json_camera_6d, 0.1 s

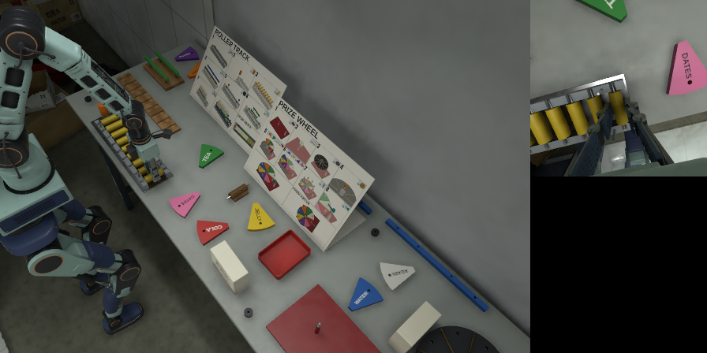R -384 -12 1470, -1 59 81, 62 64 -46, 26. Base. Camera 1223, 1 -59 -80
{"arm": {"position": [-0.384, -0.012, 1.470], "rotation": [0.787, -0.494, 0.371, 0.617, 0.637, -0.461], "gripper": 0.026}, "base": [0.000, 0.000, 0.000]}

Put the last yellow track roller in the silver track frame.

{"arm": {"position": [-0.384, -0.012, 1.470], "rotation": [0.787, -0.493, 0.371, 0.617, 0.638, -0.461], "gripper": 0.038}, "base": [0.000, 0.000, 0.000]}
